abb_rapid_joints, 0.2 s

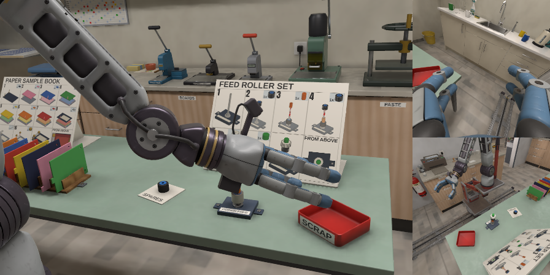R joints 76 4 137 -20 -28 87, 466 -537 264, 37 -84 -40, -83 -49 26, 99, tips 18 -58 147, 18 57 147, -18 57 147, -18 -57 147. Torso joints 378. Camera -91 -617 552, 85 38 -35, 38 -92 -8
MoveAbsJ [76.3,3.5,137.0,-19.7,-28.0,87.1], vmax, fine, tool0;
g_MoveTo 99.3;
Set_thumb [18.4,-58.3,147.0];
Set_index [18.4,57.0,147.0];
Set_middle [-18.4,57.0,147.0];
Set_ring [-18.4,-56.9,147.0];
Set_torso [378.4];

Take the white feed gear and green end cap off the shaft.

MoveAbsJ [69.3,-0.7,135.5,-20.7,-15.1,90.7], vmax, fine, tool0;
g_MoveTo 86.1;
Set_thumb [18.4,-53.3,147.0];
Set_index [18.4,46.0,147.0];
Set_middle [-18.4,46.0,147.0];
Set_ring [-18.4,-45.9,147.0];
